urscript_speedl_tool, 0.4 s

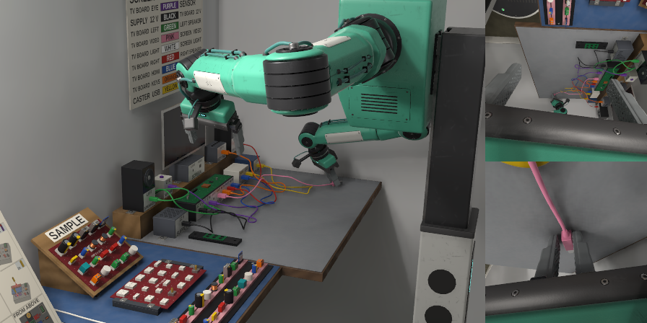R 337 786 2381, 46 87 19, -38 0 93, 18. L -55 414 1523, 15 86 49, -89 -10 45, 110. Base. Camera 803, 0 29 96, 100 -1 0

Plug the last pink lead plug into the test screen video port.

speedl(in_tool([-0.007, -0.001, -0.012, -0.03, 0.00, -0.09]), a=5) # right
rq_move(202) # right
speedl(in_tool([0.000, 0.000, 0.000, 0.00, 0.00, 0.00]), a=5) # left
rq_move(0) # left
set_base([0.000, 0.000, 0.000])
